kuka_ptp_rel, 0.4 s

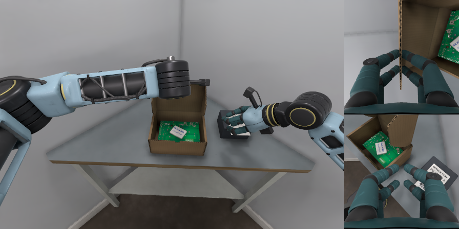R joints 26 56 -24 123 69 -69 87, 496 -174 186, 46 48 -74, 72 -70 0, 8, tips 19 -12 131, 19 12 131, -19 12 131, -19 -12 131. L joints 89 22 -84 106 38 -88 82, 573 15 283, 80 0 -60, -60 1 -80, 0, tips 19 5 129, 19 -10 131, -19 -9 131, -19 5 130. Torso joints 721. Base. Head 3 47. Camera 131 3 601, 68 4 -73, 5 -100 0

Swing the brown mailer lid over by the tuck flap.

R: PTP_REL {A1 -0.20, A2 0.18, A3 0.10, A4 0.22, A5 0.01, A6 0.14, A7 0.08}
R: GRIP(8.3)
L: PTP_REL {A1 -3.40, A2 0.87, A3 -6.84, A4 5.41, A5 -15.90, A6 -1.07, A7 8.34}
L: SET_thumb({thumb_x 0.0, thumb_y -1.0, thumb_z -1.2})
L: SET_index({index_x 0.0, index_y -1.8, index_z 1.3})
L: SET_middle({middle_x 0.0, middle_y -1.8, middle_z 1.3})
L: SET_ring({ring_x 0.0, ring_y -0.5, ring_z -1.2})
